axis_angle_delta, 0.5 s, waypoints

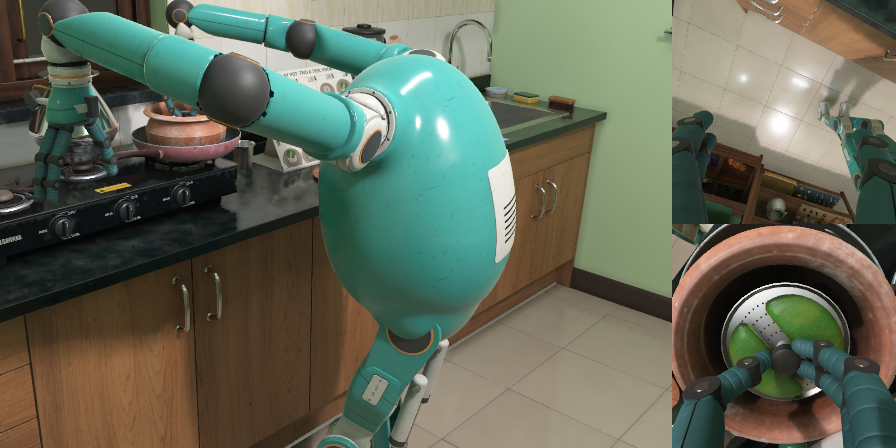R 621 -187 238, 0 0 -100, 87 50 0, 18, tips 0 -19 145, 12 15 146, -12 18 146. L 353 508 298, 0 0 -100, 0 -100 0, 126, tips 0 75 145, 12 -74 147, -12 -74 147. Base. Camera -427 1383 661, 35 -87 -36, -92 -38 3

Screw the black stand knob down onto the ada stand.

right position: 0.3 0.1 0.0; rotation: -0.01 0.00 -1.00 62.5; gripper: 0.3; thumb: 0.0 1.6 -0.7; index: 0.0 -0.9 -0.3; middle: 0.0 -1.3 -0.5
left position: 0.0 0.0 0.0
base: 0.0 0.0 0.0
